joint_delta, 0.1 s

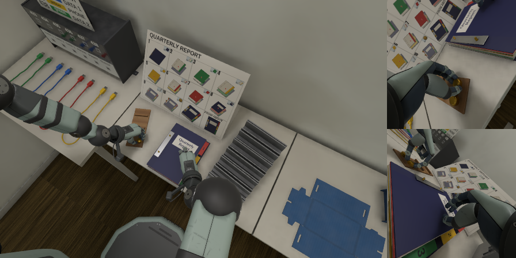R joints 88 -10 0 89 -46 52 -52, 497 12 43, 35 30 -89, 69 56 46, 15, tips 13 27 102, 20 55 106, 5 55 105, -8 33 56. L joints 96 34 22 101 -5 28 -56, 477 221 21, -1 0 -100, -95 30 1, 15, tips 13 -26 104, 20 -54 105, 5 -53 105, -9 -33 51. Torso joints 783. Base. Camera 307 -150 841, 36 22 -91, 48 -87 -2

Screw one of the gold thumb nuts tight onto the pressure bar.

R483501496484506496501527t497472502i500500500m500500500r500500500 L527504498520516499508486t501488496i499506498m500505498r500499498 B500500500
